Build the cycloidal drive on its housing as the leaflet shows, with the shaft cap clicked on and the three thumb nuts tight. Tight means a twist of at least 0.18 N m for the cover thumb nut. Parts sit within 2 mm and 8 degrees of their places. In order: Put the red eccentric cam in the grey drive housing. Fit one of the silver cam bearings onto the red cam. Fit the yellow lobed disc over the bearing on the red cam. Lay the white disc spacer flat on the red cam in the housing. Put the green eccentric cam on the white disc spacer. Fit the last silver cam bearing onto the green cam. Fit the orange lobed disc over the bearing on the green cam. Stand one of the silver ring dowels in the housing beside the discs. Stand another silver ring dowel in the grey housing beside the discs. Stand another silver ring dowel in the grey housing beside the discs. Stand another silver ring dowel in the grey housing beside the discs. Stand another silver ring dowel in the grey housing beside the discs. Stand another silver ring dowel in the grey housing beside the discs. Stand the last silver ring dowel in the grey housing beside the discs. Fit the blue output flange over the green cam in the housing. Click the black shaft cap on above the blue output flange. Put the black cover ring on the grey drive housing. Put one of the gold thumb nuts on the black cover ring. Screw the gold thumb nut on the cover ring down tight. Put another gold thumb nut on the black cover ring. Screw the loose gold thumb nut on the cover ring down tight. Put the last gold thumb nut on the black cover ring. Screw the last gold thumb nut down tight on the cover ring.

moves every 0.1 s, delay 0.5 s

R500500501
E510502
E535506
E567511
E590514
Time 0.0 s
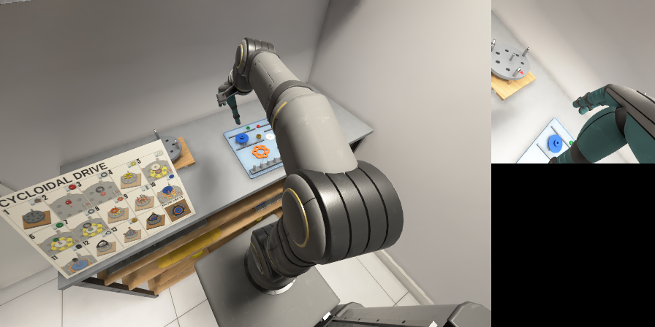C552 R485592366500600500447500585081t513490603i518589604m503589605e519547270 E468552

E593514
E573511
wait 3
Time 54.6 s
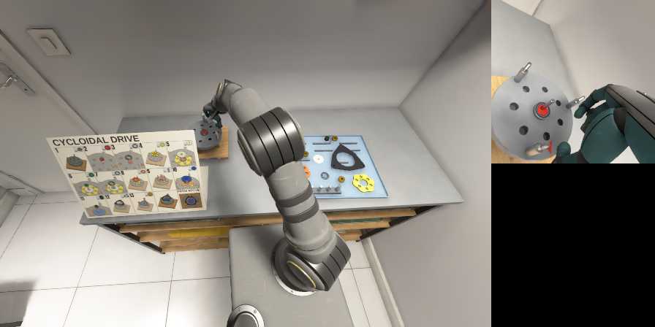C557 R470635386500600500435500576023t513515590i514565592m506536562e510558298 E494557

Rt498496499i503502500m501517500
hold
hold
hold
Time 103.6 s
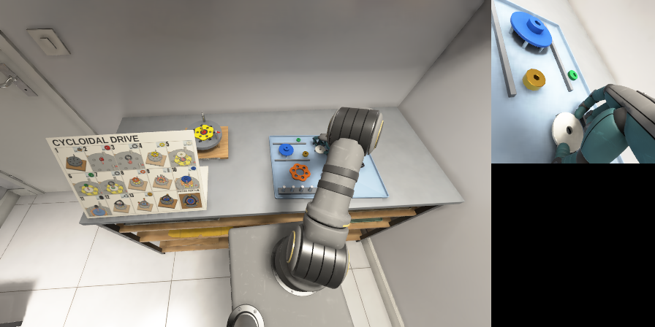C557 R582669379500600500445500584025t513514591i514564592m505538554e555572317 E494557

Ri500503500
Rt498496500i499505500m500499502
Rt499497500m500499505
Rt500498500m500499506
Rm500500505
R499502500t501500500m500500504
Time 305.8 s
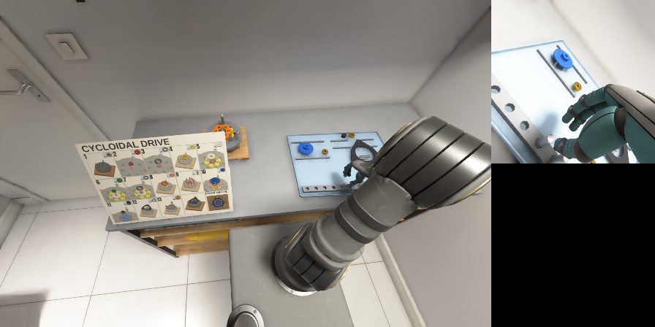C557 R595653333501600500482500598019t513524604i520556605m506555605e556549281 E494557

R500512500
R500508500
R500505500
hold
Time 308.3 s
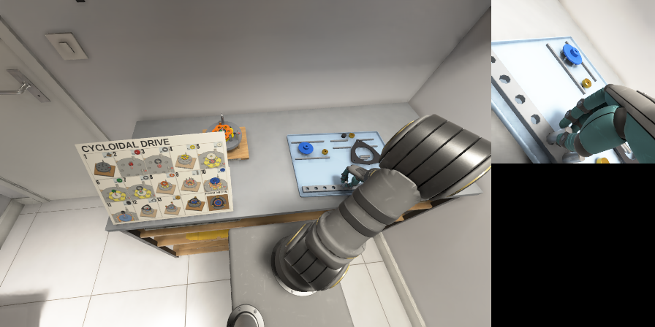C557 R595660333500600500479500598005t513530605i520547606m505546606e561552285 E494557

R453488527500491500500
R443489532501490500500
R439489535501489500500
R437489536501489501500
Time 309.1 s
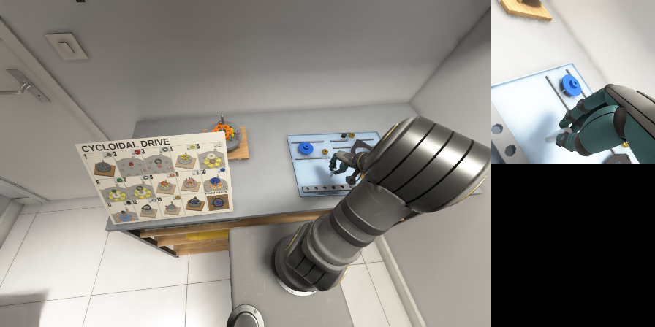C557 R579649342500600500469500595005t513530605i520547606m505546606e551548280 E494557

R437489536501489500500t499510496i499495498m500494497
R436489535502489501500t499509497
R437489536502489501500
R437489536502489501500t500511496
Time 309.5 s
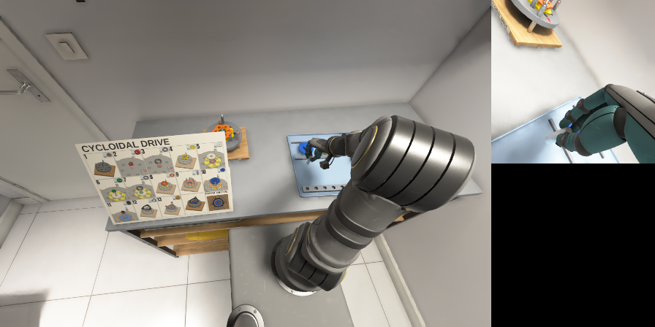C557 R559646353500600501457499591005t513530605i520547606m505546606e546547279 E494557

R437489536501489501500t500512496m499493497
R437489536501488501500
R437489536501489501500
R437489535502489500500
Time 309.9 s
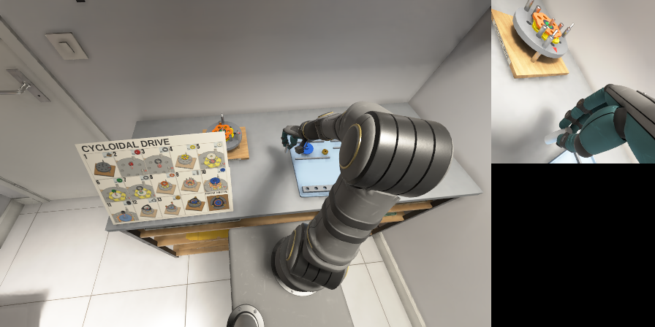C557 R539643365500600502446498584004t512529605i520546605m506546606e543547283 E494557

R436489534502489500500
R435490532502489500500
R434491528501490501500
R433492523501492501500
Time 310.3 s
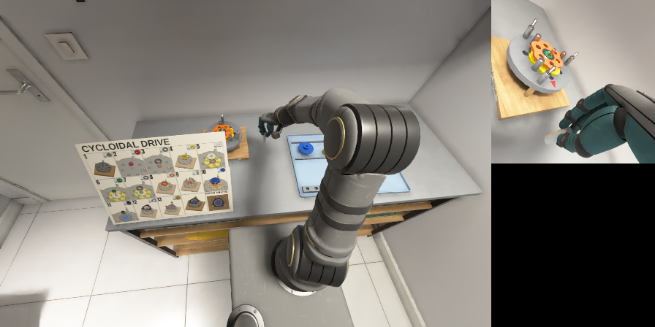C557 R518639377499600503436497577004t512530604i520546605m505546606e541550290 E494557

R435494513501494501500
R439496504
R449500497
R459504495t499510497m500494497
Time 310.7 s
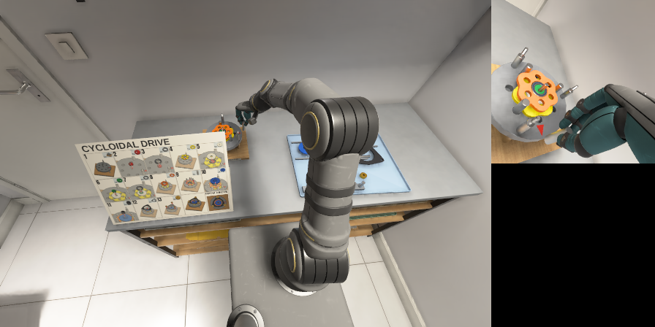C557 R497636387498600504427496568004t512530604i520546605m505546606e536555300 E494557

R474508496t499508498i500497499m500495498
R488511498
R497509500
Rt500509497
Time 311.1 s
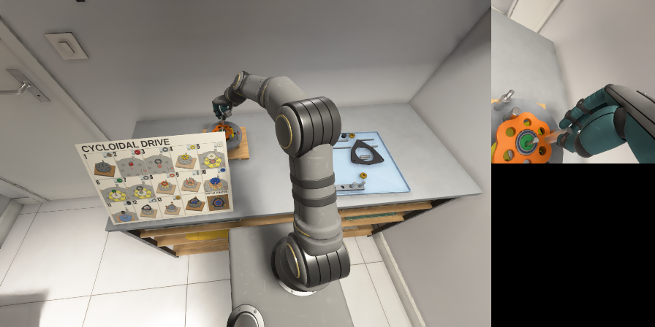C557 R477634392498600504423496563004t512530604i520546605m505546606e527561307 E494557

hold
hold
Rt500509497m499493497
hold
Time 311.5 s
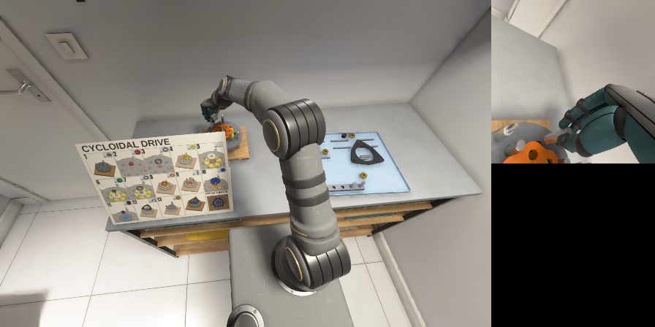C557 R468637391498600504423495563005t512529605i520546605m506547607e522563308 E494557

hold
Rm500494497
R502499499
hold
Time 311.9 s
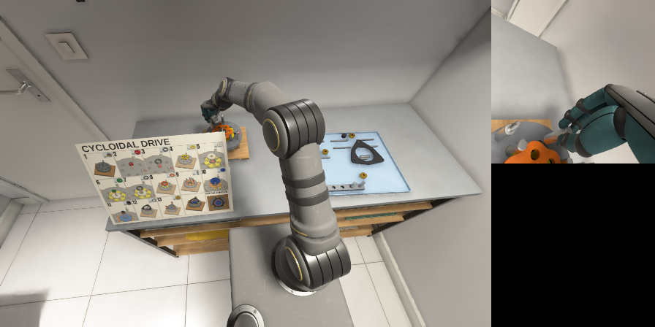C557 R468638391497600505423495563004t512530605i520546605m506547607e522563308 E494557

hold
hold
hold
R501500500t501510497i499496499m500493497
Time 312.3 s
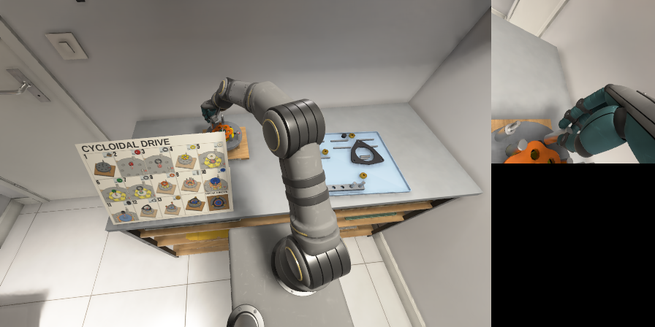C557 R468638391497600505423495563004t512530605i520546605m505546606e522563308 E494557

R500503501
R500505502t501511497
R500507502
R501507501
R501507500
R501507500
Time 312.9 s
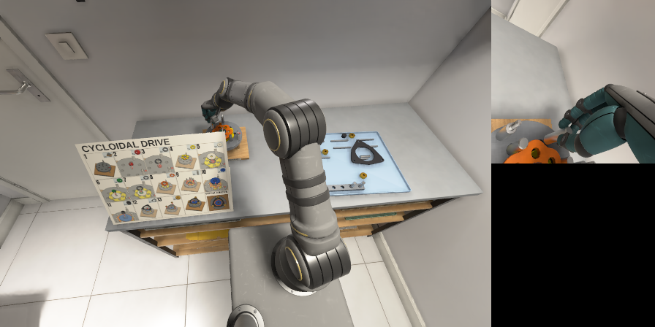C557 R468638390497600505423495563004t512530605i521546605m506546606e523563308 E494557

R501507500
R502507500
R502507500
R502507500
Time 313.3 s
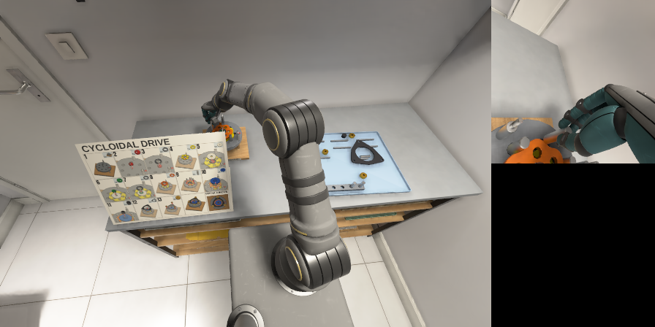C557 R468640391497600505423495563004t512530605i521546606m506547607e522564309 E494557

R501507500
R501507500
R501508500t501511496i498496498m499492496
R501510500
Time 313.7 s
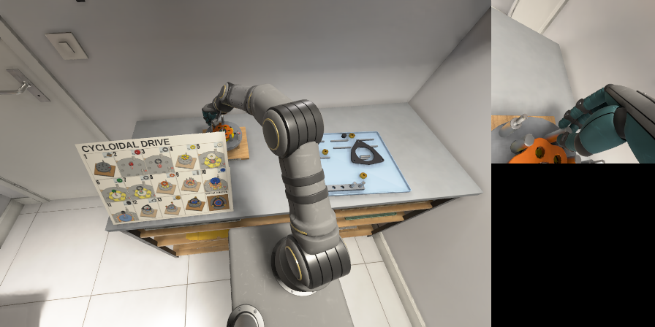C557 R468642391497600505423495563004t512530605i521546606m506547607e523565310 E494557

R501510499
R501499500i499495498
Ri499494498
hold
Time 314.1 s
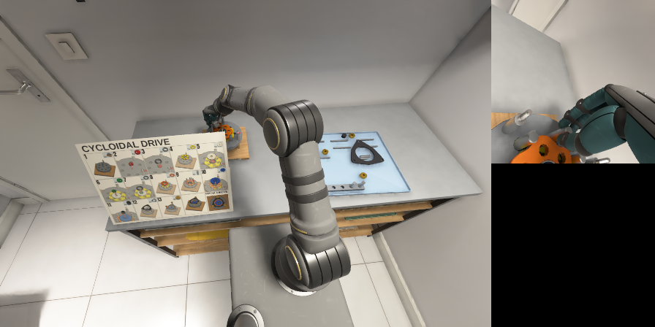C557 R468644391497600505423495563004t512530605i521546606m506547607e523565311 E494557

hold
hold
hold
R500497499
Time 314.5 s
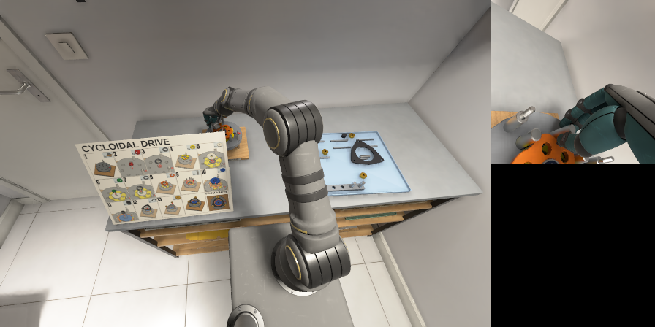C557 R468646391497600505423495563004t512530604i520547605m506545606e523566311 E494557

R501496499
R501495499
R501495500
hold
hold
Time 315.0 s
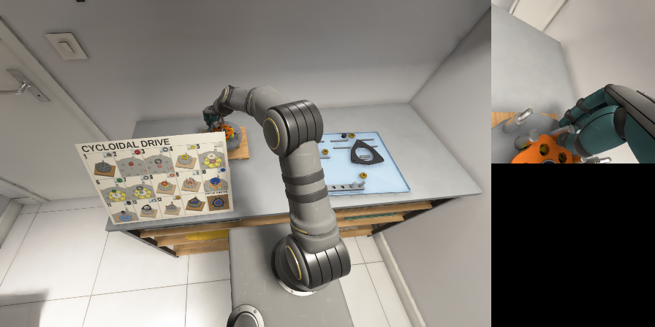C557 R468645391497600505423495563004t513530604i521547605m506545606e523566311 E494557

hold
hold
R501501500
R501503500
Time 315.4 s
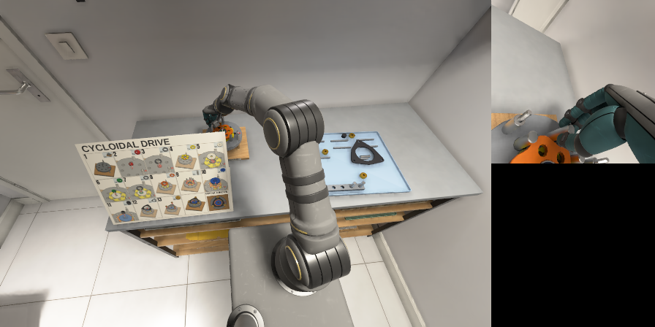C557 R468643391497600505423495563004t513530604i521547605m506545606e523565310 E494557

R501505500
R501507501
R501507501500501500500
R501507501
R501507500m499494497
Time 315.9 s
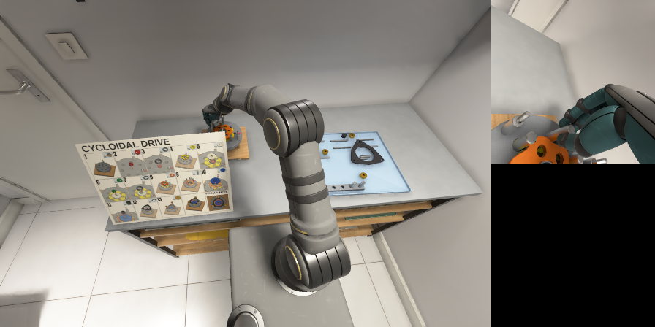C557 R468643391497600505423495563004t513530604i521547605m506545606e523565310 E494557

R501507500
hold
R500500501500500500500
R500499500
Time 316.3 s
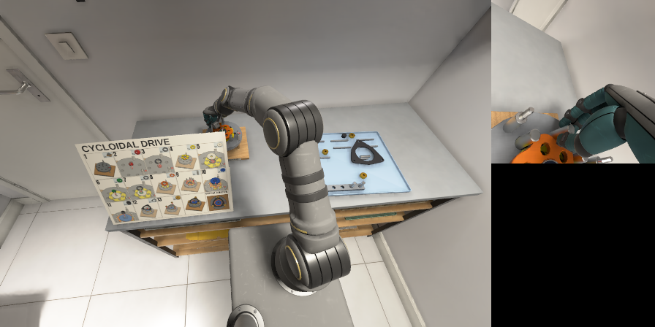C557 R469645391497600505423495564004t513530604i521547605m506545606e523566311 E494557

hold
Rt502511496i498493497m499495498
hold
R501500500
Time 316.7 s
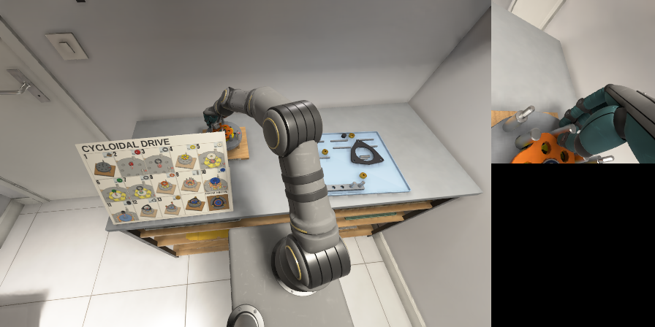C557 R468646392497600505423494564003t512530604i521547605m506545605e523566311 E494557

Rt502509498i498494498m500497499
R501501499t502508498
hold
hold
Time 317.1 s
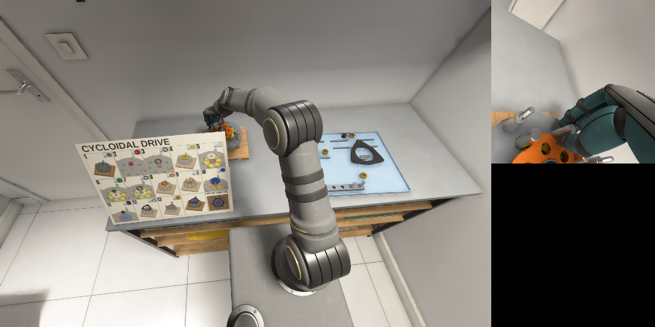C557 R468646391497600505423495564003t512530604i521547605m505545606e523566311 E494557

Rt502509497
Rt502510497i499493497m500496498
R501501500t502511496
R501500500
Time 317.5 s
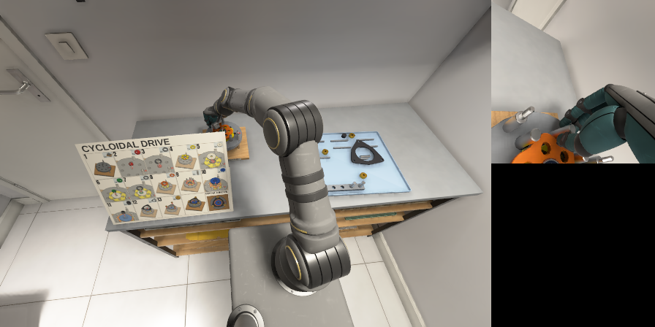C557 R468646391497600505423495564004t512530604i520547605m505545606e523566311 E494557

R501500499
R500498499
R499499499t501508498i498494498m499497499
R499500501t501507498
R500501501
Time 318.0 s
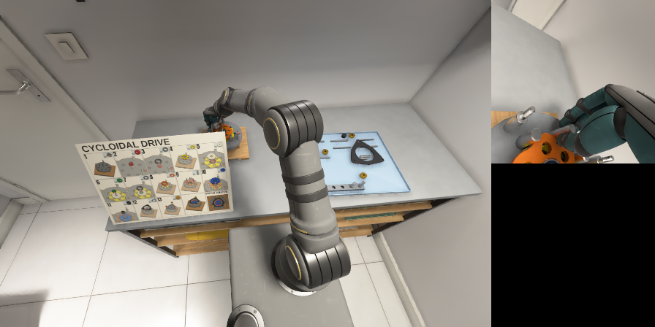C557 R468646391497600505423494564003t513530604i521547605m506545606e523566311 E494557

R501502501
hold
Rt502509498
Rt502510497
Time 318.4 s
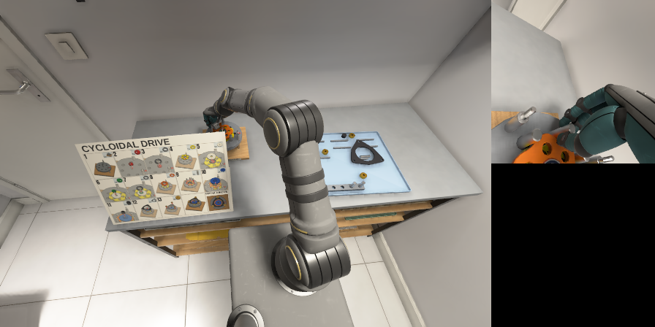C557 R468646391497600505423495564003t513530604i521547605m506545606e523566311 E494557

R500501501t502511496i498493497m500496498
R501500501
hold
R502499501
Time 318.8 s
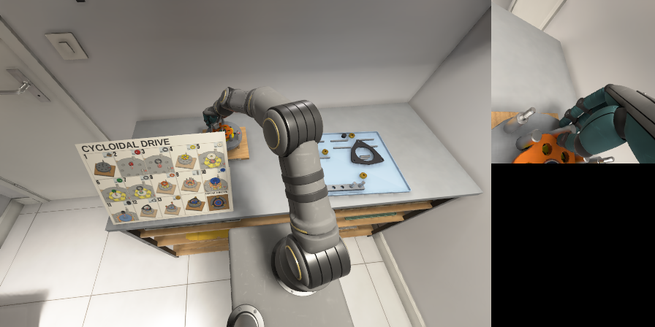C557 R468646391497600505423494564004t512530604i521547605m505545606e523566311 E494557

R502498501t502508498i498494498m500497499
R502499501t501507498m500498499
R501501501
hold
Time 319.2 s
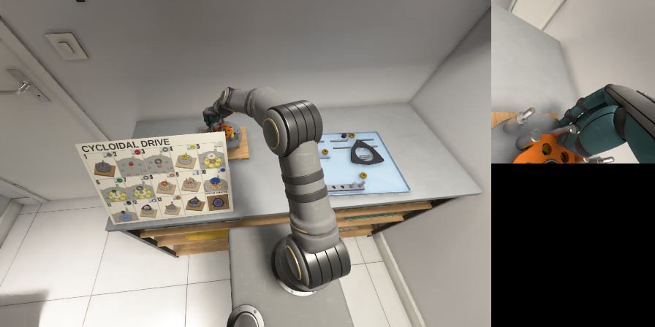C557 R468646391497600505423495564003t512530604i521547605m505545606e523566311 E494557

R500503500
R501503500
Rt502509498m500497499
R501503500t502509497i499493497
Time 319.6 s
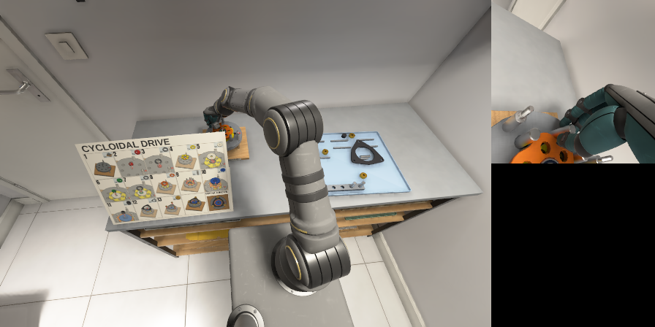C557 R469646391497600505423495564004t513530604i520548605m505545606e523566311 E494557

R501503500t502510497i498492497m500496498
Rt502510497
R501502500
hold
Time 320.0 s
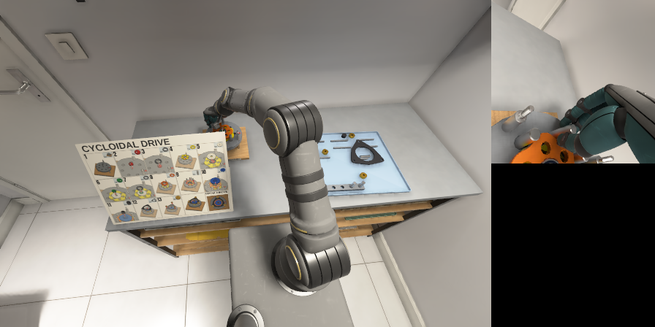C557 R469646392497600505423494564004t512530604i520548605m505545606e523566311 E494557

hold
hold
hold
R501501500
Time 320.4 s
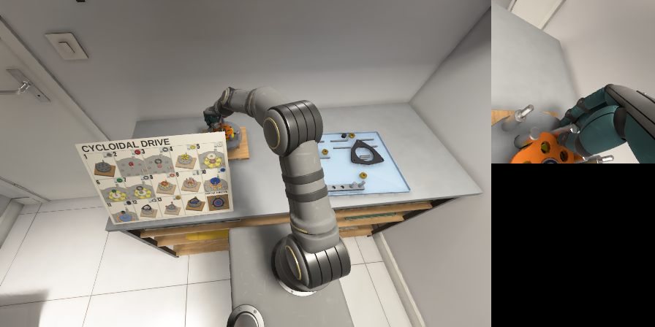C557 R469646392497600505423494564003t512531604i520548605m505545606e523566311 E494557

R501500499
hold
R501499499
R500499500
R499499501
R499499502t501508498i499493498m500498499
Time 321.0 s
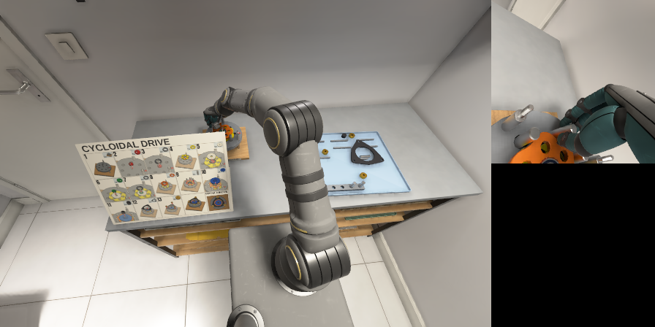C557 R469646392497600505423494564003t512531604i520548605m505545606e523566311 E494557

R501499502t501507498
hold
R502500501
R501502501
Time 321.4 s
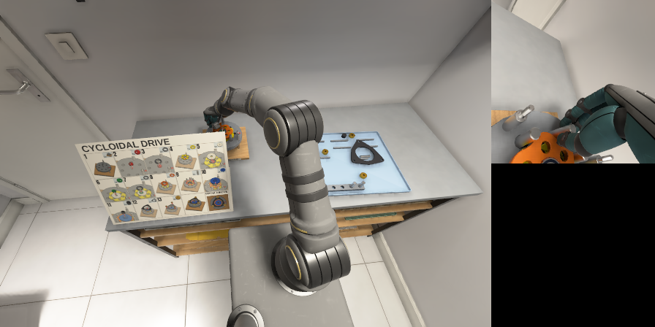C557 R469646391497600505423495564004t513531604i520548605m505545606e523566311 E494557

hold
R500503500
R501502500
R501503500
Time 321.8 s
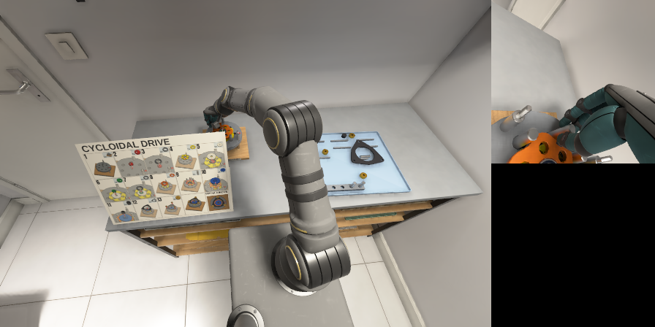C557 R469646392497600505423495564004t513530605i521547606m505545606e523566311 E494557

R501503501
R501503501
R501503501
hold
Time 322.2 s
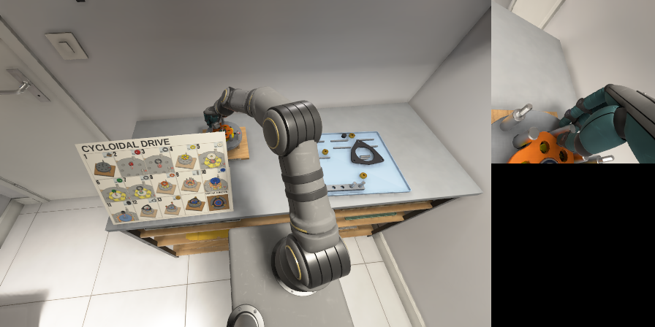C557 R469647392497600505423495564004t513530605i521547606m505545606e523567312 E494557

R501503500
Rt501509497i498493497m500497499
R501504500t501510497i498492497
R501504501499500499500m500496498
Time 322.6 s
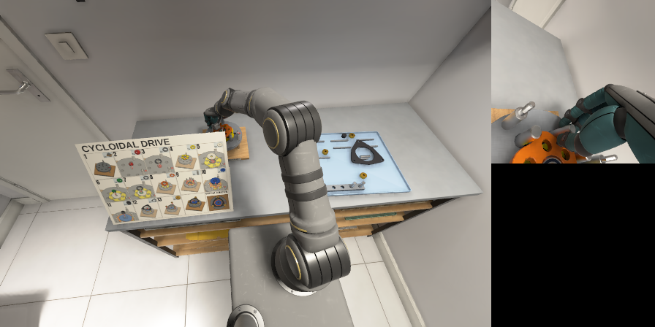C557 R469648392497600505423495564004t513530605i521547606m505545606e523567312 E494557

R501503501
R501502501
R501502500499500499500
R501500501500500500500
